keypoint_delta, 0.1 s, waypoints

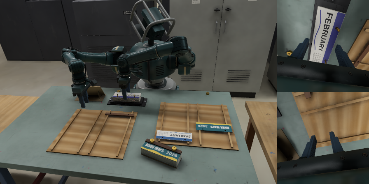R -326 601 933, -1 100 -2, -17 -2 -98, 36. L -115 639 1065, -1 100 0, -19 0 -98, 70. Base. Camera 696, -4 51 86, 100 7 0

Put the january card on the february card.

R501500500500500499499500499 L511467486499500500501499500 B500500500
